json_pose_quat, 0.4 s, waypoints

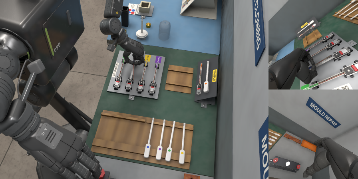R 310 -382 494, 0 0 -100, 100 0 0, 96, tips 15 -12 123, 21 106 124, 4 106 125, -13 107 122, -28 104 102. L 192 300 27, 1 -5 -100, -97 -23 0, 0, tips 18 -37 107, 19 -52 108, 7 -43 69, -10 -41 62, -21 -40 56. Base. Camera 532 -590 1102, -22 56 -80, 93 35 0
{"right": {"position": [0.310, -0.382, 0.494], "rotation": [0.001, -0.707, -0.707, -0.001], "gripper": 0.096, "thumb": [0.015, -0.012, 0.123], "index": [0.021, 0.106, 0.124], "middle": [0.004, 0.106, 0.125], "ring": [-0.013, 0.107, 0.122], "little": [-0.028, 0.104, 0.102]}, "left": {"position": [0.192, 0.300, 0.027], "rotation": [0.018, 0.784, -0.620, 0.018], "gripper": 0.000, "thumb": [0.018, -0.037, 0.107], "index": [0.019, -0.052, 0.108], "middle": [0.007, -0.043, 0.069], "ring": [-0.010, -0.041, 0.062], "little": [-0.021, -0.040, 0.056]}, "base": [0.000, 0.000, 0.000]}

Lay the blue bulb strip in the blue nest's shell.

{"left": {"position": [0.193, 0.295, 0.018], "rotation": [-0.014, 0.780, -0.626, -0.016], "thumb": [0.017, -0.039, 0.105], "index": [0.020, -0.049, 0.107]}}
